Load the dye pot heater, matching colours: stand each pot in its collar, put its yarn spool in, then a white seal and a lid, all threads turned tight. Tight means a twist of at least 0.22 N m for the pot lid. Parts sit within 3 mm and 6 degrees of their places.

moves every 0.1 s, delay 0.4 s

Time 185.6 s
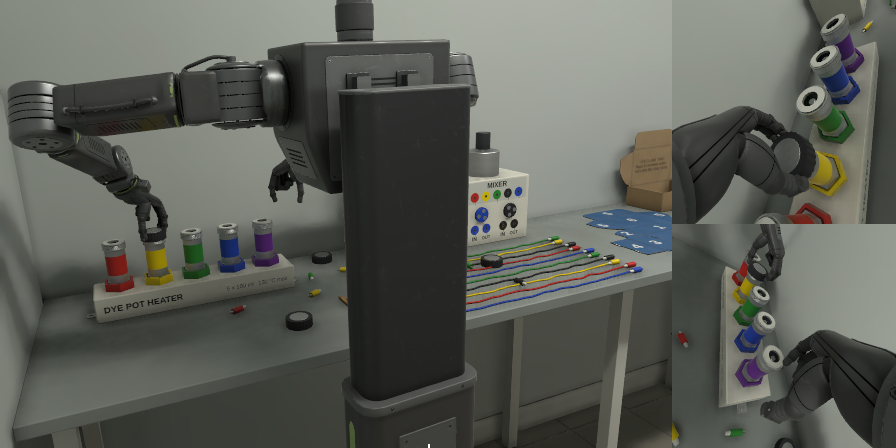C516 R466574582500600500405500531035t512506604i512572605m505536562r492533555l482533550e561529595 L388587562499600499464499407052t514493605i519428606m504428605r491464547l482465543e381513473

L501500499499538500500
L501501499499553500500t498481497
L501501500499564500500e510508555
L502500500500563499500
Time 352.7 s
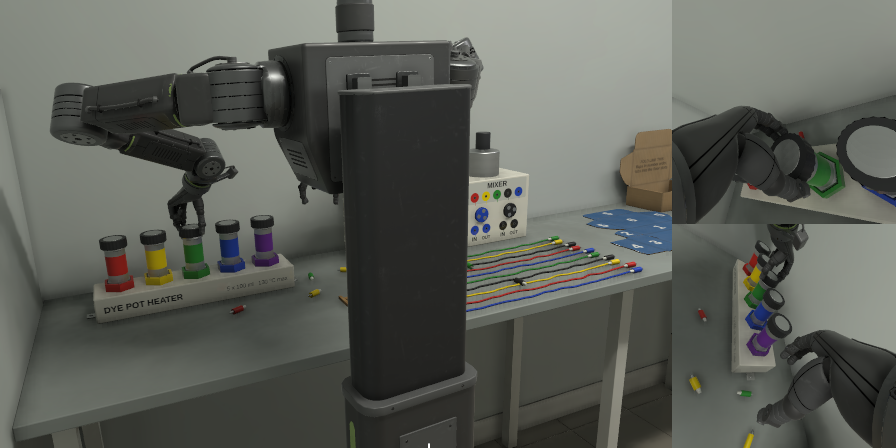C516 R486577583500600500404500528066t512500605i520579605m506579605r491534556l482533550e574498595 L408588571500600500580500441062t513498605i520423605m505423605r491466555l482467550e385515500

L501499499500503500500t500495500i500506500m500506500
L501499499499507500500t500489500i500512500m500512500
L500499499499509500500t500496500i500504500m500505500
L500499499500511500500t500495500m500501499l500500499e498494495
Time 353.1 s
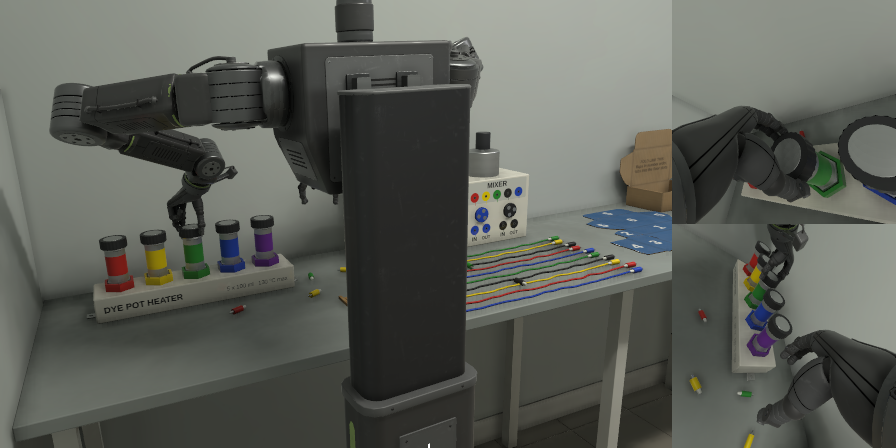C516 R486577583500600500404500528066t512500605i520579605m506579605r491534556l482533550e574498595 L408588570500600500580500441062t513498605i520423605m505423605r491466555l482467550e385515500

L501499498500515500500t500487499i500503500m500504499r500500497l500500498
L501499499500522500500t500481498i499507500m500507498
L501500499500537500500l501500498
L500500499500553500500t499481498i499510500m500511499r500500498l501500498
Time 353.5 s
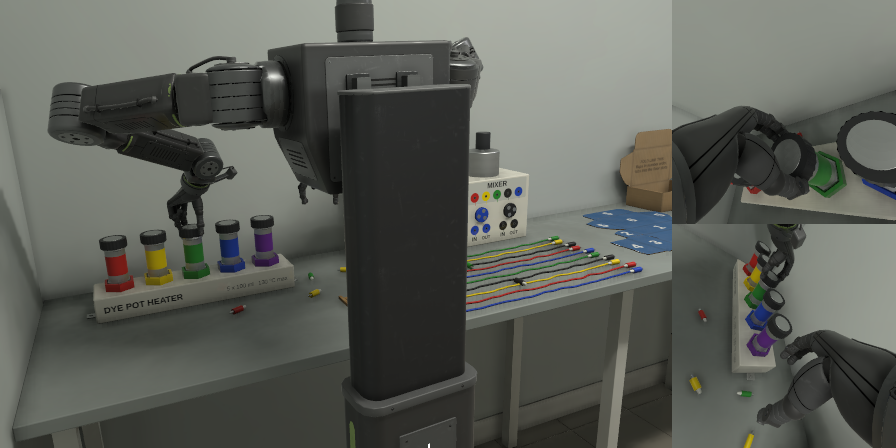C516 R486577583500600500404500528066t512500605i520579605m506579605r491534556l482533550e574498595 L408588571500600499576500435054t513495605i520428605m505428606r491466555l482467550e384514499

L500500498500562499500m500511499r500500498
L500500498500565499500r500500498l500500498
L501500499501558499500i500510499r500500498l500500498
L500500500501549499500e502480508
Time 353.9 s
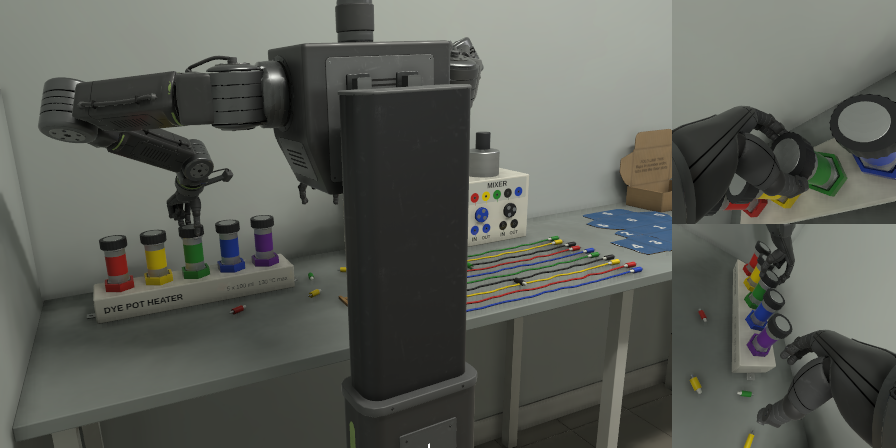C516 R486577583500600500404500528066t512500605i520579605m506579605r491534556l482533550e574498595 L408588570500600499553499415052t514493605i519428605m505428605r491466553l482467548e383512494

L499499500501541500500r500500498l500500498e501496506
Re498499500 L499499501501540500500e500516502
L499500500500547500500
L500500499500556499500r500499499l500499499
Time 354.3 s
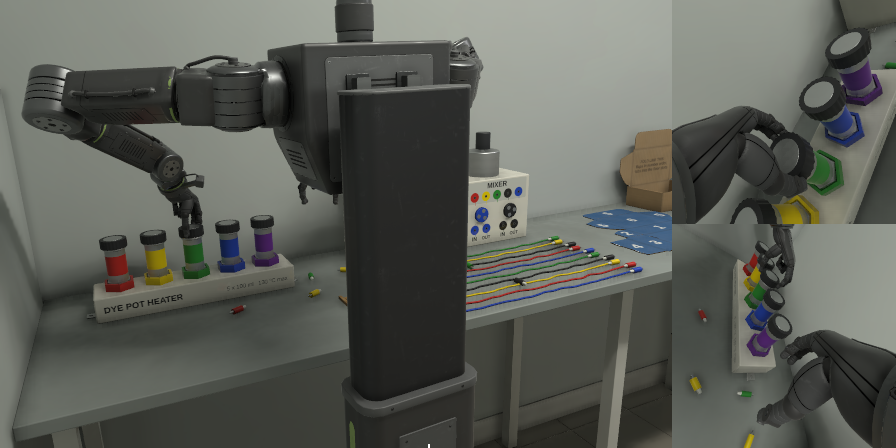C516 R486577583500600500404500528066t512500605i520579605m506579605r491534556l482533550e574498595 L409588570500600499484498401052t512492605i520428605m505427605r492466550l482467545e382507487

L501500499500564498500
L502500500500568498500
L502500500500570498500e518514552
L502500499500568499500r500499499l500499499e522504558
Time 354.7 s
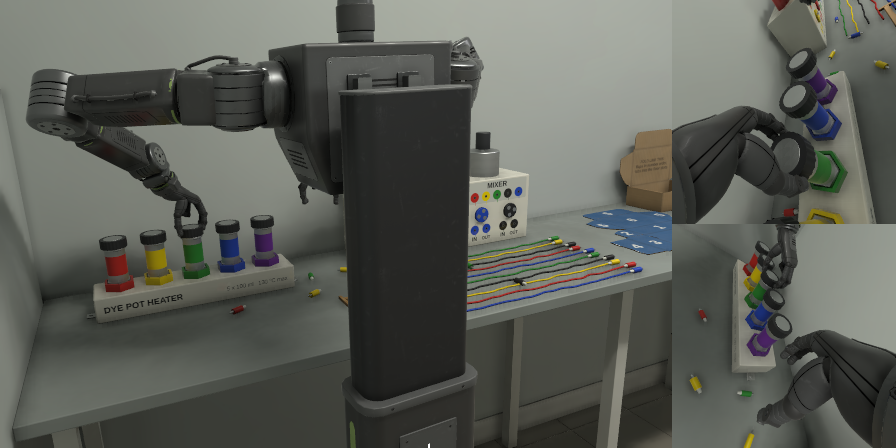C516 R486577583500600500404500528066t512500605i520579605m506579605r491534556l482533550e574498595 L408588570498600499445498416052t514493605i520428605m505428605r492466549l482467544e382509488

L502499499499551499500
hold
L501499499499511500500
hold
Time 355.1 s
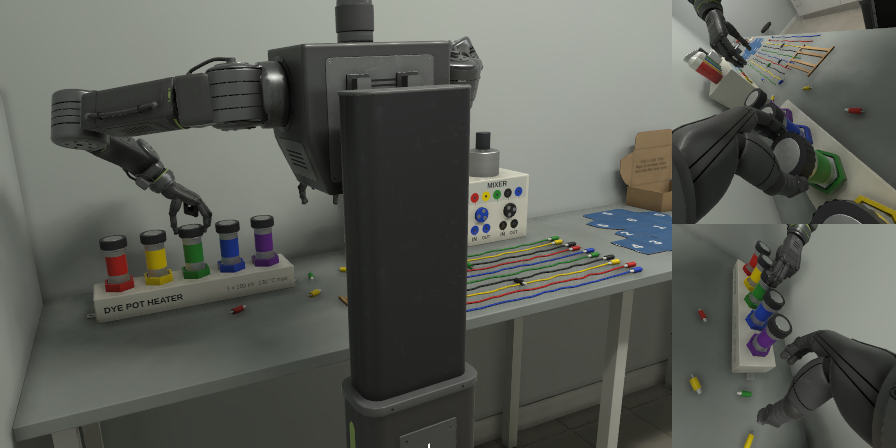C516 R486577583500600500404500528066t512500605i520579605m506579605r491534556l482533550e573498595 L408588570499600501401499487052t514493605i520428605m505428605r492465548l482466543e384517499

hold
hold
L501499500500499500500t499482498m500510499r500499500
L501499500500496500500t499491499i499504500m500505499
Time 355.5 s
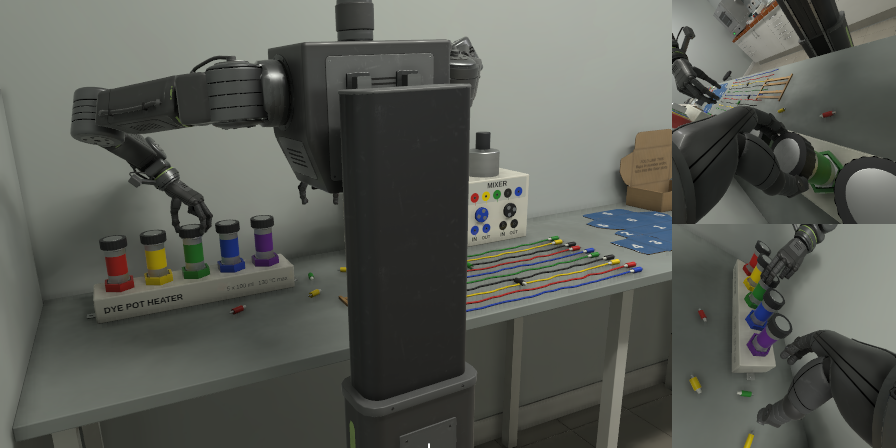C516 R486577583500600500404500528066t512500605i520579605m506579605r491534556l482533550e573498595 L408588570500600501402500521052t514493605i520428605m505428605r492465547l481465542e389516510

L501499499500491500500t500501500i500499500m500501500r500501500
L501499499500484500500m500499500r500501500
L501499499500475500500t501501500i500498500m500498500
L501500499500459500500t500501500i500498500m500498500e487495470
L500500499500444500500t500503500i500497500m500497500
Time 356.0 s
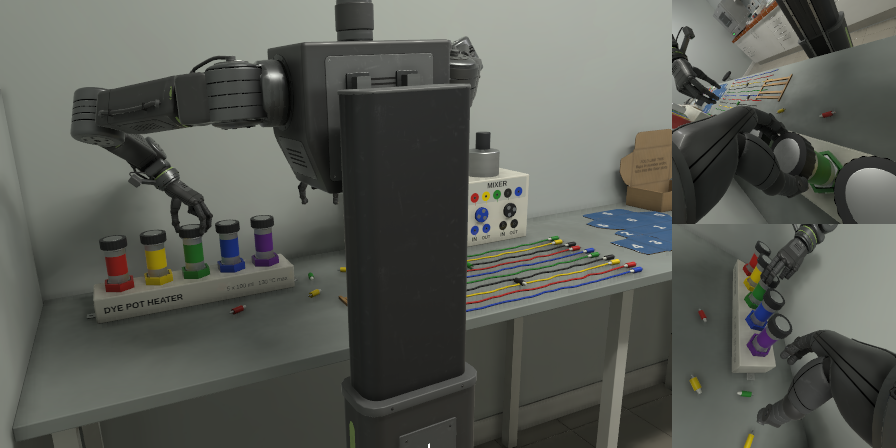C516 R486577583500600500404500528066t512500605i520579605m506579605r491534556l482533550e573498595 L408588571500600500402500521052t513493605i520428605m505428605r492464547l482465542e389516510

L500499498500434500500t500503500i500497500
L500498498501432500500r500500501l500500501e488481461
L502498498501440500500r500502502l501502502
L503498499502450499500r500501505l500501503
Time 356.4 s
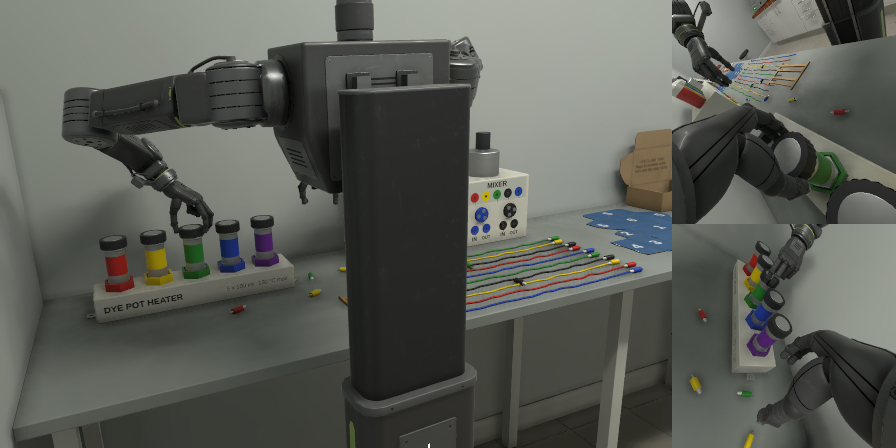C516 R486577583500600500404500528066t512500605i520579605m506579605r491534556l482533550e574498595 L408588571500600500400500494057t513495604i521426605m505426605r492465547l482465542e386516504

L503499499501459499500e499480494
L503499499501462499500r500500503l500501505
L503499499500461499500t499500500i499500500r500500502
L502498499501459500500r500500502
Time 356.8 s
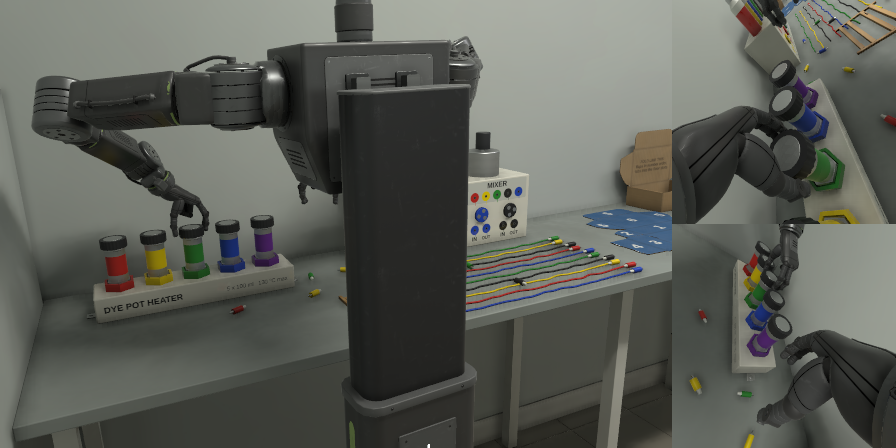C516 R486577583500600500404500528066t512500605i520579605m506579605r491534556l482533550e574498595 L407588570498600499431498427062t513498604i521423605m505423605r492465548l482465543e382510490

L501498500501456500500
L499498501501448501500r500500502l501500501e501520505
L499498502501439501500
L500498502502432501500e508515535
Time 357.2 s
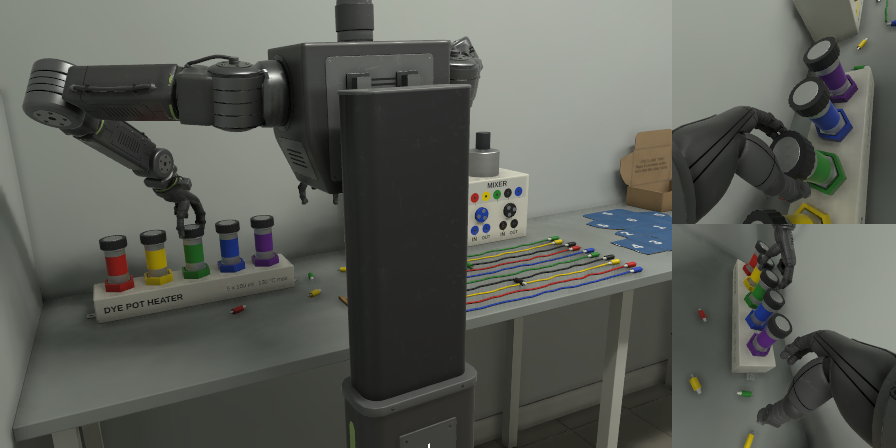C516 R486577583500600500404500528066t512500605i520579605m506579605r491534556l482533550e573498595 L408588570499600499472499404062t513498604i520423605m505423605r492466553l482467548e382505488

L501498501502432501500e512511545
L501499500501449501500
hold
hold
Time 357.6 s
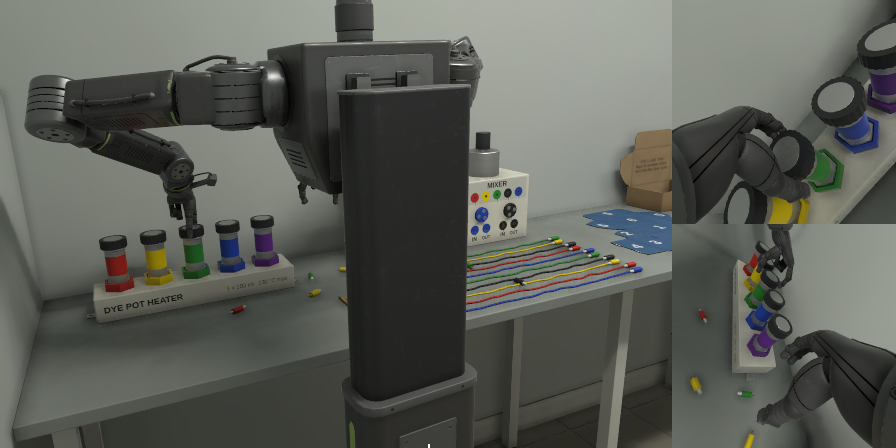C516 R486577583500600500404500528066t512500605i520579605m506579605r491534556l482533550e573498595 L408588570500600498519498402063t512498604i520423605m505423605r492466554l482467549e382512488

L500499498
hold
hold
L501500499500503500500t500495500i500506500m500505500
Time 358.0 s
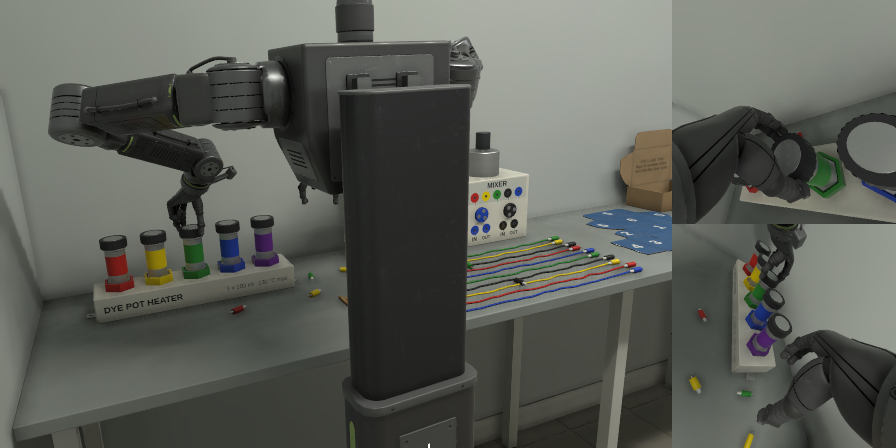C516 R486577583500600500404500528066t512500605i520579605m506579605r491534556l482533550e573498595 L408588571500600500578500437063t512498604i520423605m505423605r492466555l483467550e384515499

L501500499501506500500t500489500i500512500m500511500
L501499498501509500500t500492500i500508500m500509500
L500499498501511500500t500495500i500501500m500500499
L501499498500515500500t500487500i500503500m500502499r500500498l500500498e497495491
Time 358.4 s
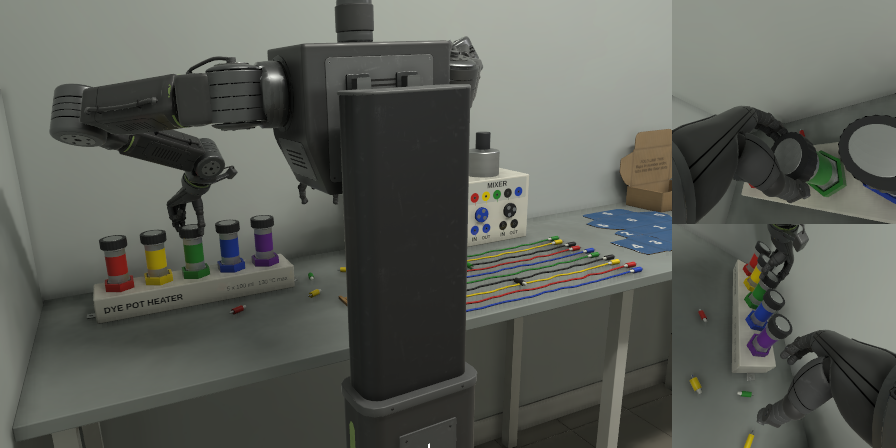C516 R486577583500600500404500528066t512500605i520579605m506579605r491534556l482533550e574498595 L408588570500600499580500441063t512498604i520423605m505423605r492466555l483467550e385515500

L501499499500522500500t500481499i499507500m500505499
L501499499500537500500m500507499r500500497
L500500499500553500500t500481498i499511500m500510499l500500498e492487470
L500500498500563500500r500500498
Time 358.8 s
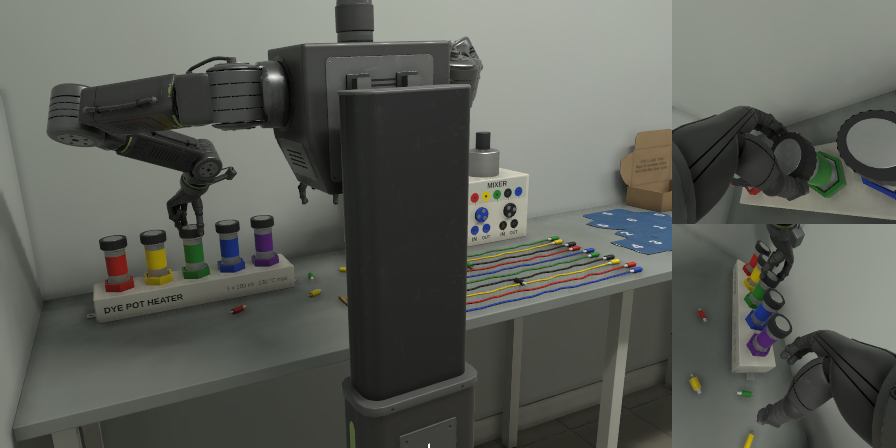C516 R486577583500600500404500528066t512500605i520579605m506579605r491534556l482533550e574498595 L408588570500600500575500434054t513495604i520428605m505428606r492466555l483467550e384515498

L501500498500565500500r500500498l501500498e496484482
L501500498501558499500t501482498r500500498l501499498
L500499500501549499500e502481507
L499499500501541500500r499500498l500500498e502494509
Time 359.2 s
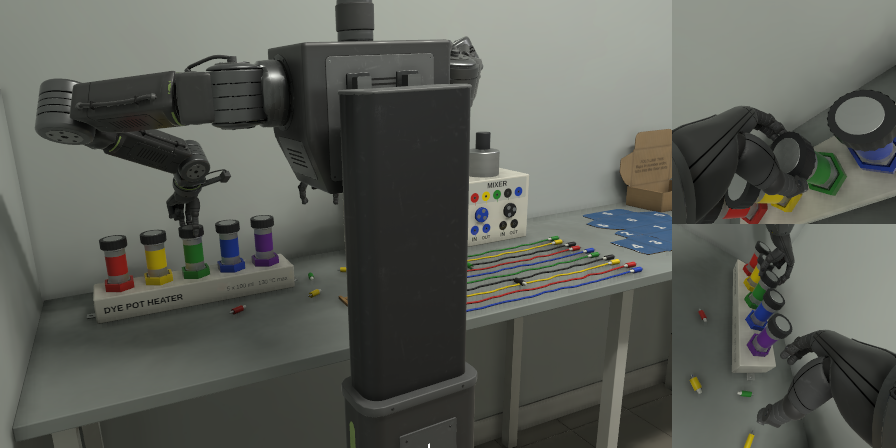C516 R486577583500600500404500528066t512500605i520579605m506579605r491534556l482533550e573498595 L408588570500600499546499411053t512493605i519428605m505427605r492466552l482467548e382512491

L499500501501539500500
L500500500500546500500
L501499499500554499500r500499499l500499499
L501499499500562499500
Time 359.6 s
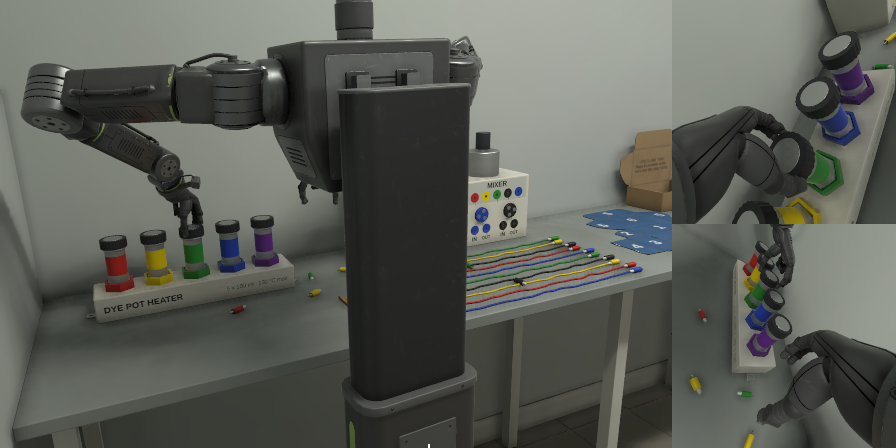C516 R486577583500600500404500528066t512500605i520579605m506579605r491534556l482533550e573498595 L408588570500600499477499403052t512492605i519427605m505427605r492466550l483466545e382506487

L502500499500567498500e512519541
L502500499500570499500
L502500499500570499500t499482497r500499499l500499499e523507558
L502499499500553499500
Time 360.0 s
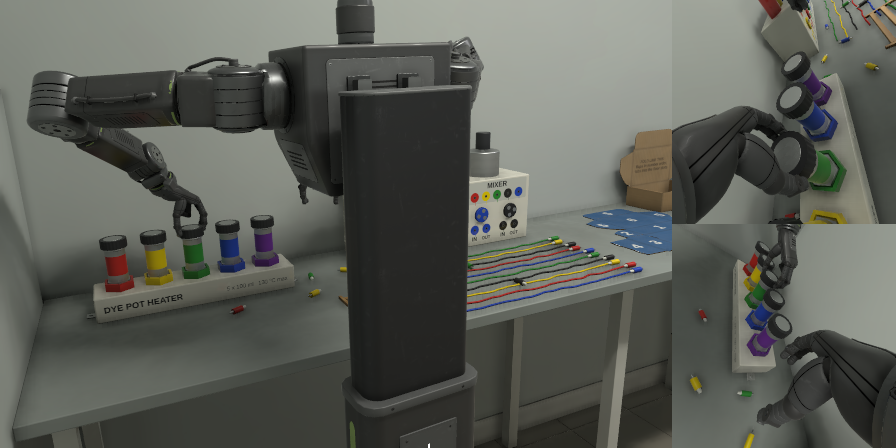C516 R486577583500600500404500528066t512500605i520579605m506579605r491534556l482533550e574498595 L408588570499600499439499421052t514492605i520427605m505428605r492467549l482467544e382511489

L502499498499530500500
L501499498
L501499498499503501500
hold
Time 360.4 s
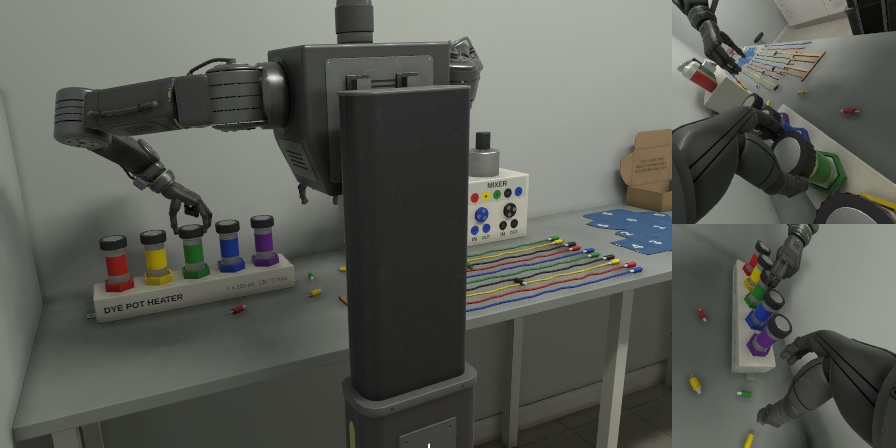C516 R486577583500600500404500528066t512500605i520579605m506579605r491534556l482533550e573498595 L408588570500600501401500485052t513492605i519427606m505428605r492466548l482466543e386516503

hold
L501499499500496500500t500489500i500506500m500505500r500499500
L501499499500491500500t500498500i500501500m500501500r500499500
L501499498500483500500t500501500i500499500m500499500r500501500
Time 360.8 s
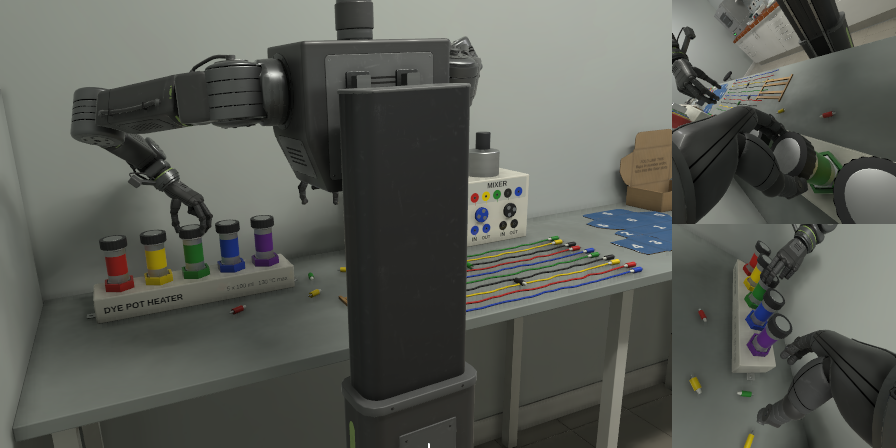C516 R486577583500600500404500528066t512500605i520579605m506579605r491534556l482533550e573498595 L408588570501600500402501521052t512493604i519428606m505428605r492465547l482465543e389516510

L501499498500475501500t500501500i500498500m500498500r500501500e491497482
L500499499500460501500t501501500i500497500m500498500
L500499499500447501500t501502500i500497500m500497500e485490463
L500499499501437500500t501503500i499497500m500497500
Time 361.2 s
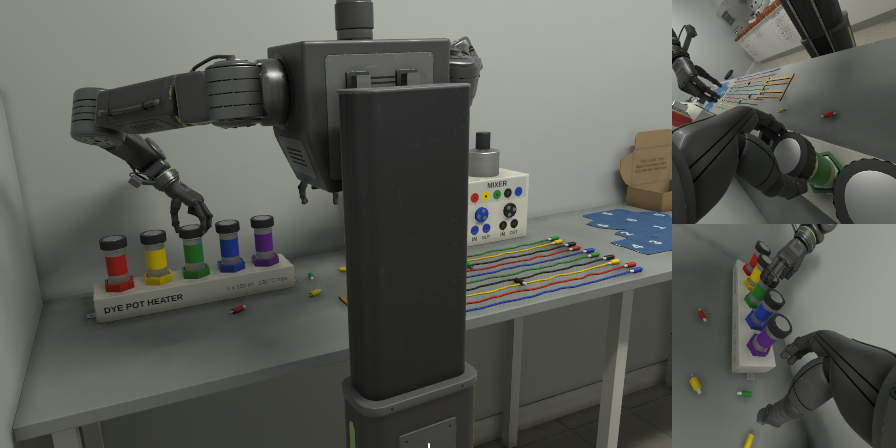C516 R486577583500600500404500528066t512500605i520579605m506579605r491534556l482533550e573498595 L408588570501600500402501518054t512494604i520428606m505428606r492464547l482465543e388516509

L500499498501435500500t500503500i500498500r500500502l500501502
L501499498501442499500i500499500r500501505e492481473
L502498499502452499500l501502505
L502498500501460499500l500501504
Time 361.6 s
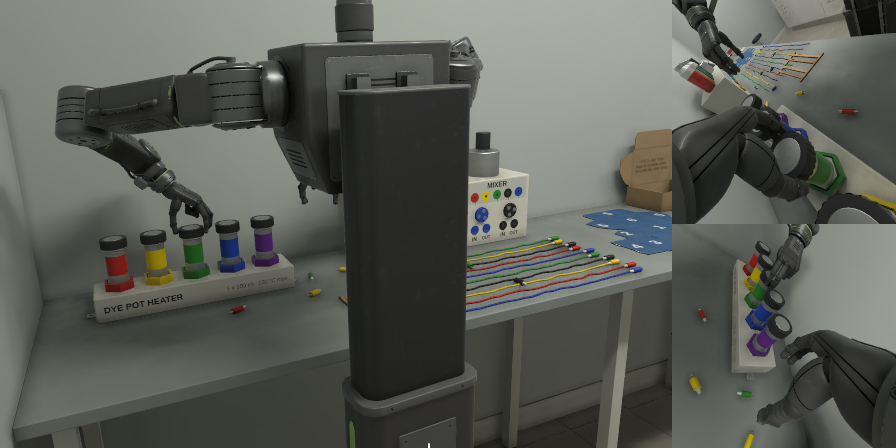C516 R486577583500600500404500528066t512500605i520579605m506579605r491534556l482533550e574498595 L408588570499600499402499478058t512496604i520425606m505425606r492465547l482465543e385515500

L503499499501463499500t500499500r500500502e500484498
L504499499500463499500r500500502e498505491
Re501500500 L504499499501462499500l500500501e497520486
L501498499501460500500r500500502l501501502e499526487
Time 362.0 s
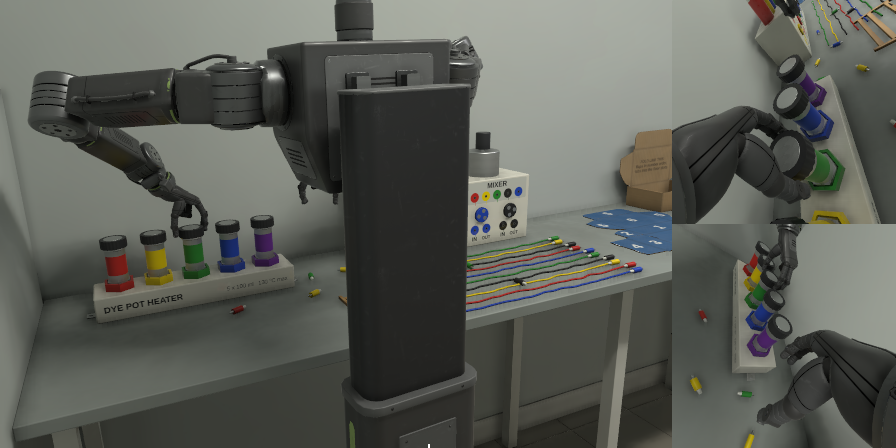C516 R486577583500600500404500528066t512500605i520579605m506579605r491534556l482533550e573498595 L408588570499600499439499421063t512499604i520423606m505423606r492466551l482466545e382508489

L499498500501452501500
L499498501501446501500l500500501
L499498502502456501500
L500498501502474501500
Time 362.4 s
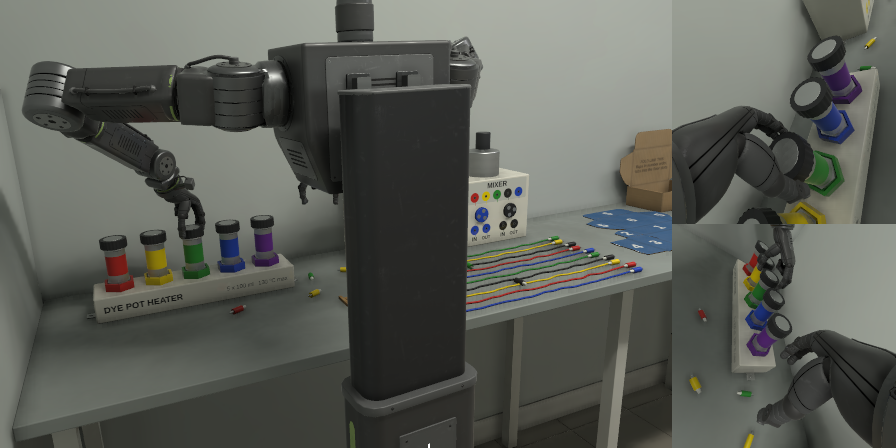C516 R486577583500600500404500528066t512500605i520579605m506579605r491534556l482533550e573498595 L409589570500600499477499403063t512498604i520423606m505423606r492466554l482467548e381507486

Lr500500501
hold
hold
L500499499500500500500
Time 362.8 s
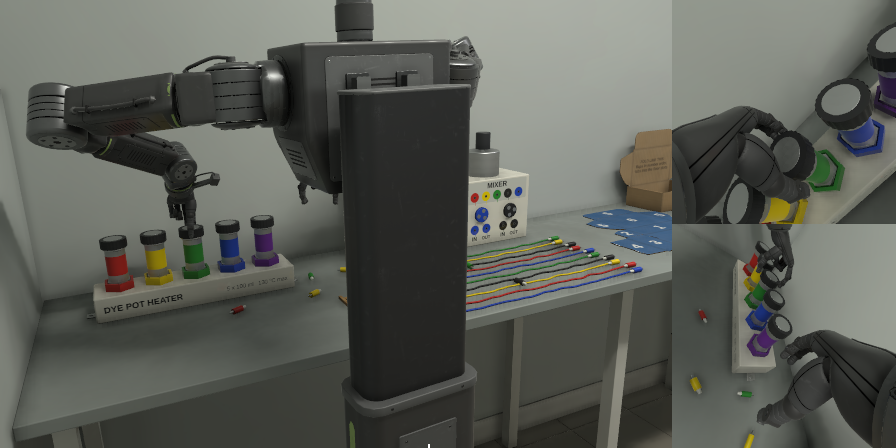C516 R486577583500600500404500528066t512500605i520579605m506579605r491534556l482533550e573498595 L408588570500600499532499405063t512498604i520423606m505423606r492466555l482467550e382515487

L501500500500501500500t500494500i500503499m500504499
L501500500500504500500t500488500i500509499m500510499
L501500500500508500500i500511500m500512500
L500499499500510500500t500496500i500500501m500501500
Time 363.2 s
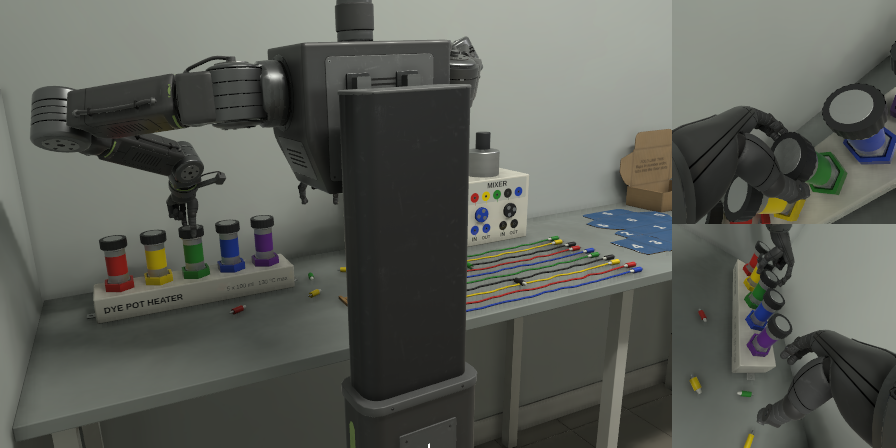C516 R486577583500600500404500528066t512500605i520579605m506579605r491534556l482533550e573498595 L408588570500600500540500408063t512498604i520423606m505423606r492466556l482467550e382515487

L500499499500512500500t501488500i500502501m500502500r500500498l501500499
L500500499500516500500t501481499i499505500m500505499l501500498e499493497
L501500499499525500500i499508500m500507499r500500497
L501500499499537500500t500481497i499509499m500509498l500500498
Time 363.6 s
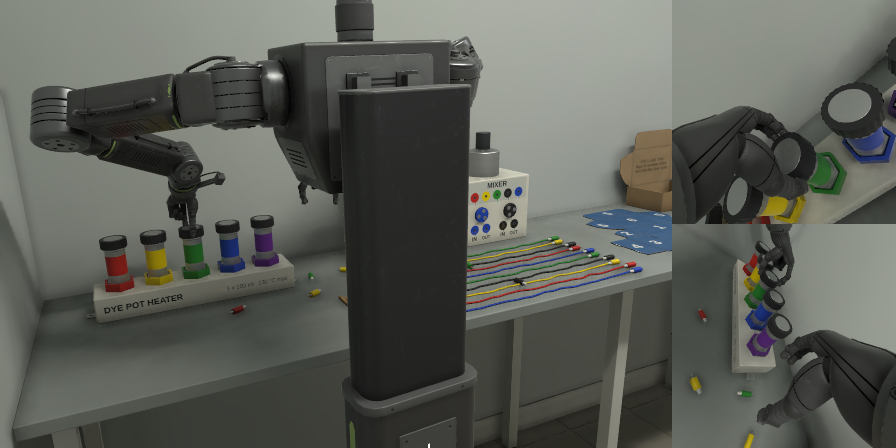C516 R486577583500600500404500528066t512500605i520579605m506579605r491534556l482533550e573498595 L408588570500600500538500408054t512494604i520427605m505427605r492466556l482467550e382515487

L501501499499546499500r500500498l500500498
L500500499500548499500t500482498r500500498
L499499500501545500500r500500498l500500498
L500499500501542501500
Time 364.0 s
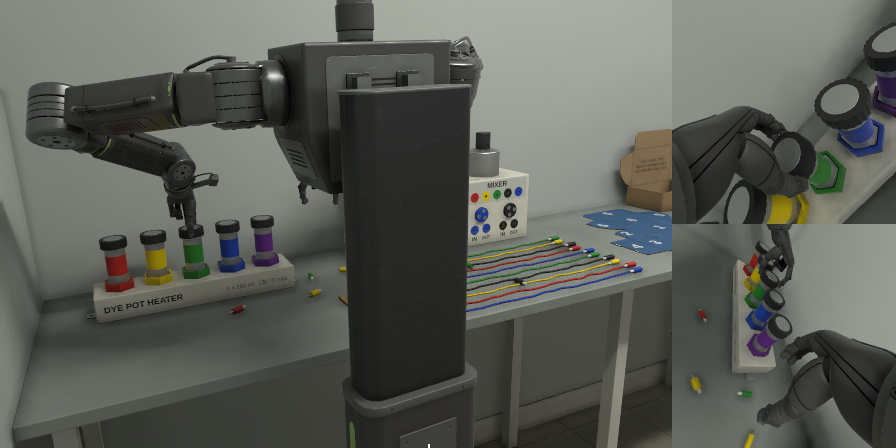C516 R486577583500600500404500528066t512500605i520579605m506579605r491534556l482533550e573498595 L408588570500600500519500402053t513492605i520427606m505427605r492466554l482467548e381513485

L501499500501538500500r499500498l500499498
L502499500500535499500
L502499499500532499500t498482498m500509499r500500498l500499498
L502499499500530499500
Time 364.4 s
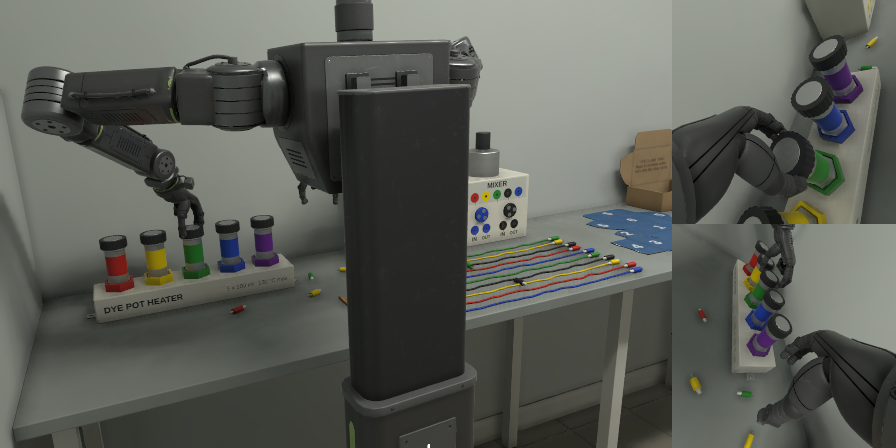C516 R486577583500600500404500528066t512500605i520579605m506579605r491534556l482533550e573498595 L408588570500600499467499406052t513492604i520427605m505427605r492466551l482467546e381507487

L502500499500530500500
L502499499500530500500r500499499l500499499
L502499499500530500500
L501499499500529500500e507505524
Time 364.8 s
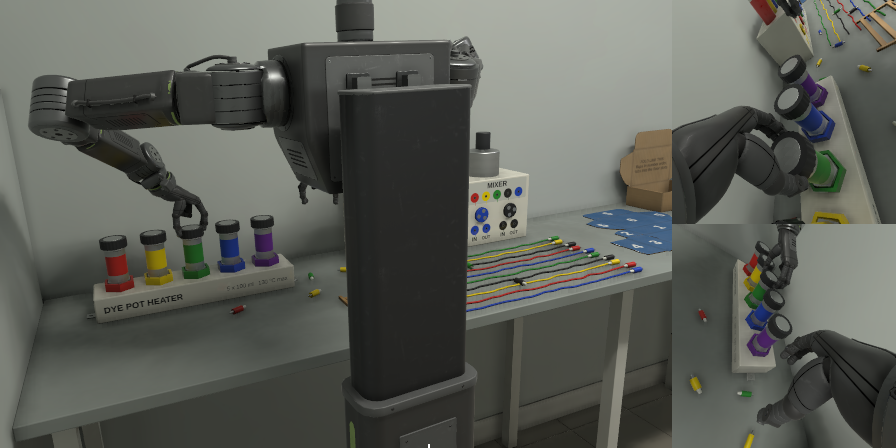C516 R486577583500600500404500528066t512500605i520579605m506579605r491534556l482533550e573498595 L408588570500600500432499427052t514492605i520427605m505427605r492466549l482466544e382512489

L501500499500529500500
L502499499500529500500t498482498i500509500r499499499
L502499499500529500500
L502499499499529500500t496482497
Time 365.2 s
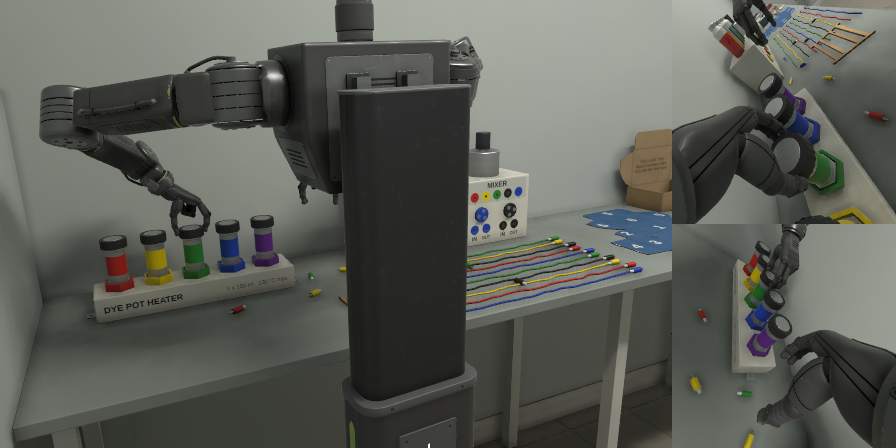C516 R486577583500600500404500528066t512500605i520579605m506579605r491534556l482533550e573498595 L408588570500600500411500454052t513492605i520427605m505427605r492466548l482465543e383515494

L501499499499524500500t494481497m501508499r500499500
L501499499500518500500
L501499499500513500500t491482497m502508499
L501499499500496500500
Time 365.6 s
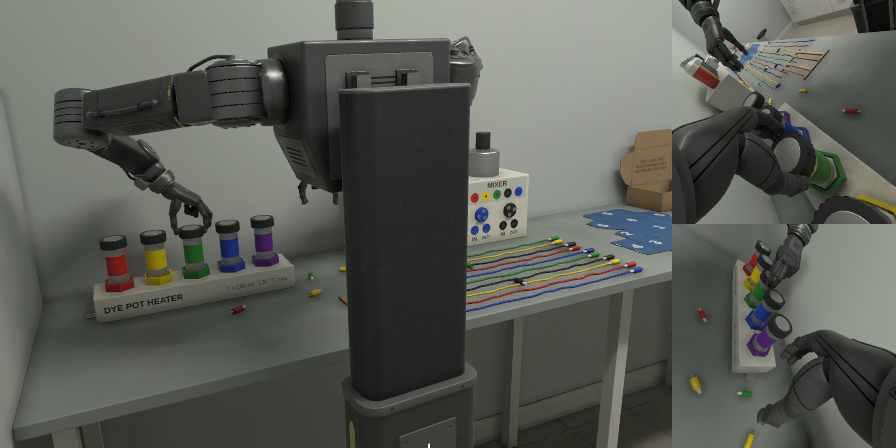C516 R486577583500600500404500528066t512500605i520579605m506579605r491534556l482533550e573498595 L408588570500600500401500486052t515492605i519427605m504428605r491465547l482465542e385517501

Lt488482497
hold
hold
hold
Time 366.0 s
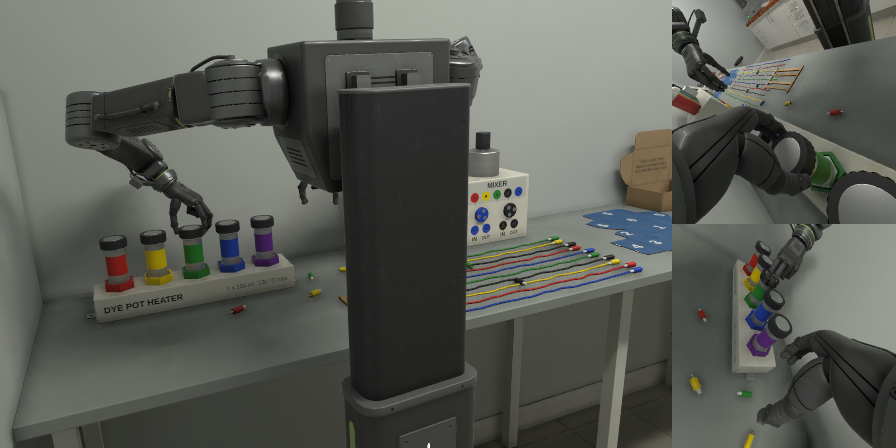C516 R486577583500600500404500528066t512500605i520579605m506579605r491534556l482533550e573498595 L408588570500600500400500509052t518492604i519427605m504428605r491464547l482465542e387518506

L502499500500507500500
L502499500500512500500
L502499500500512500500
hold
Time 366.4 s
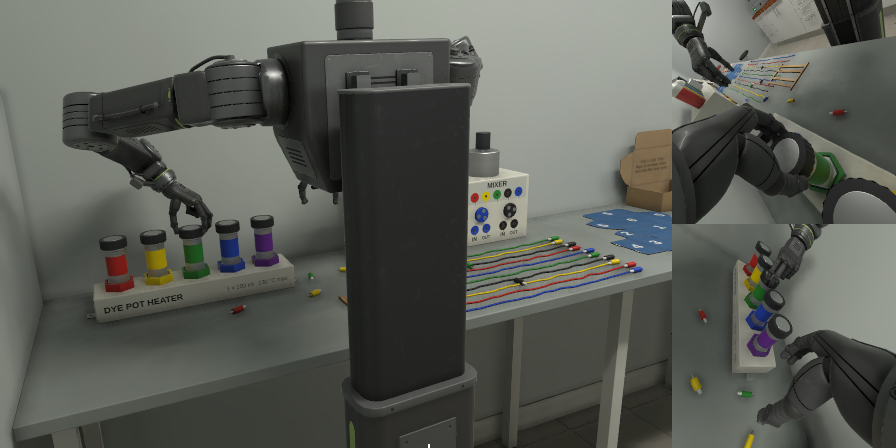C516 R486577583500600500404500528066t512500605i520579605m506579605r491534556l482533550e573498595 L408588570500600500400500501052t514492604i520427605m505427605r491464547l482465542e387518505

hold
hold
Rt500497500i500503500m500503500 Lt495486498i500507500m501506499
Rt500496500i500504500 L501499498t498495500i500502500m501502500
